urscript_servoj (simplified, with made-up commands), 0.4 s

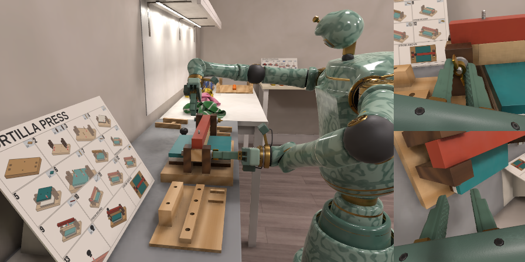R joints 107 13 -84 45 -84 90 3, 667 -17 153, -1 66 -75, -1 75 66, 30. L joints 98 68 -124 133 -11 -88 -56, 548 287 88, 100 0 -1, 0 -95 -31, 16. Torso joints 226. Base. Camera 499 1071 397, 13 -95 -29, -99 -14 -1
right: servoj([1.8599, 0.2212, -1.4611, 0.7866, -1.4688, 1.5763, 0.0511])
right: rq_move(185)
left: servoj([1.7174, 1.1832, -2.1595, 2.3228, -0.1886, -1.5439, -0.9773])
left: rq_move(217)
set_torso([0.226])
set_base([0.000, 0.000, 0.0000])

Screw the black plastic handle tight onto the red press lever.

right: servoj([1.8614, 0.2216, -1.4609, 0.7877, -1.4691, 1.5768, 0.0523])
left: servoj([1.7242, 1.1903, -2.1662, 2.3243, -0.2001, -1.5273, -1.0846])
left: rq_move(254)
set_base([0.000, 0.000, 0.0001])
